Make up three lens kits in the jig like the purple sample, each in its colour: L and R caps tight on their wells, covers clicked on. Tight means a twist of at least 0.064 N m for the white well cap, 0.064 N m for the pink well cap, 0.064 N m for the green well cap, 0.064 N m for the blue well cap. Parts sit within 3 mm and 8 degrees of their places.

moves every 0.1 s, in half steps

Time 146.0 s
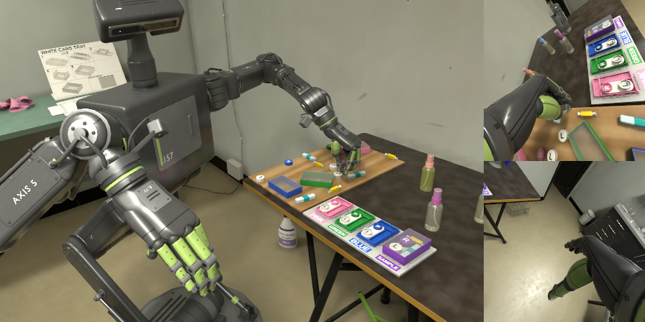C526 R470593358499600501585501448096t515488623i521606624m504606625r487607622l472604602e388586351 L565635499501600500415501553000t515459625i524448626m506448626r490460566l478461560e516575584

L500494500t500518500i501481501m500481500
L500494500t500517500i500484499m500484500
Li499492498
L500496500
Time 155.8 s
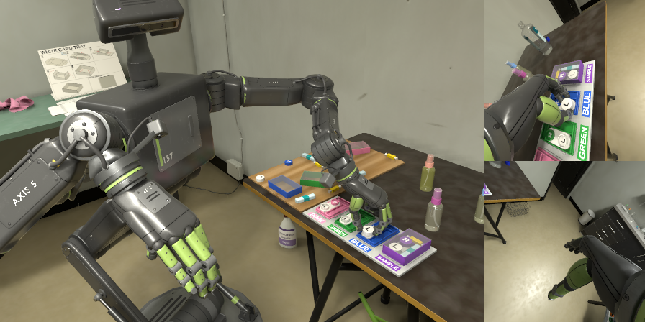C526 R470593358499600501585501448096t515488623i521606624m504606625r487607622l472604602e389586351 L566646442500600500409500541021t516470624i524434625m506434625r490457556l478458551e549584528

L499500501500568500500t500484495
L499500501500580500500i499509498m500507498e495478542
L499502501500580500500t501484495i499509498
L500500500500578500500e497476520
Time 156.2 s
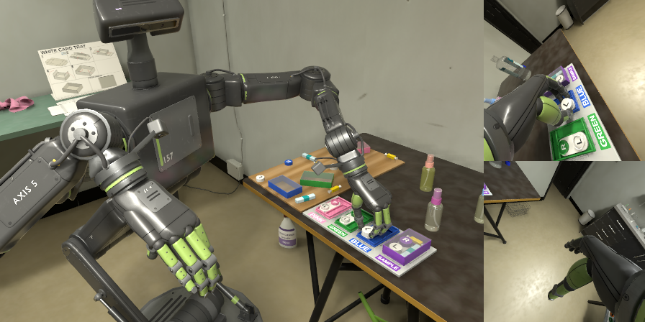C526 R470593358499600501585501448096t515488623i521606624m504606625r487607622l472604602e389586351 L566646442500600501440500580021t515470624i524434625m506434625r490457556l478458551e548579536

L500500500499572501500
L501500501499566501500
L501500501497564500500
L500500500499566499500
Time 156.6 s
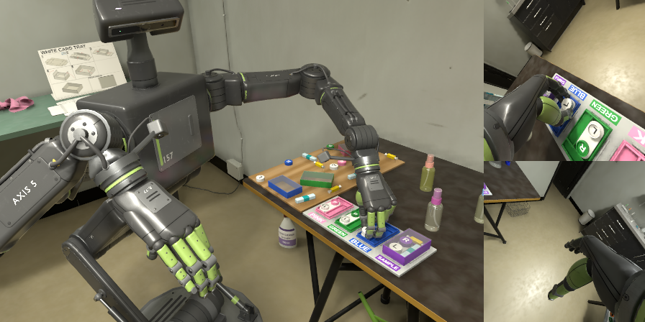C526 R470593358499600501585501448096t515488623i521606624m504606625r487607622l472604602e388586351 L566646442501600500492500600021t516470624i524434625m506435625r490457556l478458551e548577536

L500500500500570500500e500550480
L499500499499568501500t500489497i499506498m500505498
L497500500499544501500t500497499i500502499m500502499
Lt500501500i500499500m500499500
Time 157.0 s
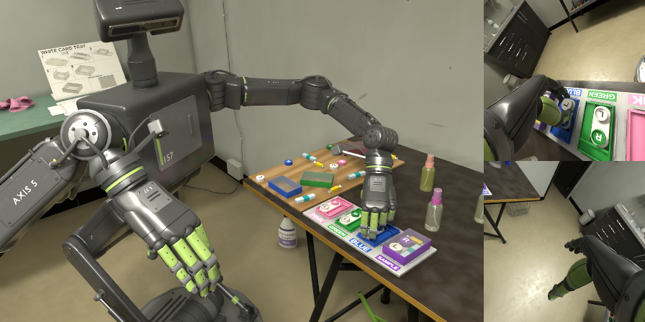C526 R470593358499600501585501448096t515488623i521606624m504606625r487607622l472604602e388586351 L566646441501600500529500596022t516471624i524434625m506435625r490457556l478458551e548585532

Lt500503500i500496500m500496500
Lt500503500i500495500m500495500
Li500496500
Lt500502500r500501501l500501501
Lt500502500r500500503
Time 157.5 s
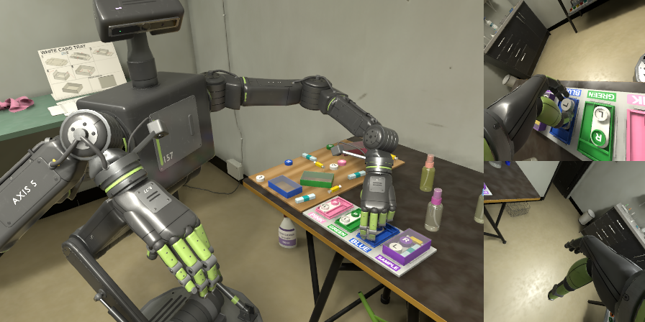C526 R470593358499600501585501448096t515488623i521606624m504606625r487607622l472604602e388586351 L566646441501600500530500595030t516474624i524429625m506430625r490457556l478458551e548585532

L500498503500494500500t500502500r500501504l501502505
L500496503500466500500m501500500r500503504l501501503
L501492501500438500500r500502506l501501506
L500492503499430499500t500501500
